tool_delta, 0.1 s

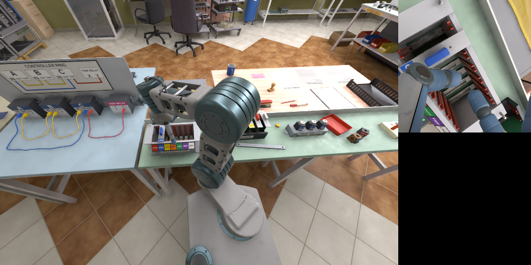R -157 525 454, -3 94 33, 93 -9 34, 19, tips 0 -19 157, 116 0 145, 0 19 157, -116 0 145. Base. Camera 738, 0 81 59, 100 0 0

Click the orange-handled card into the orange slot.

R493556502506495456503t500499500i507500495m500501501r493500494
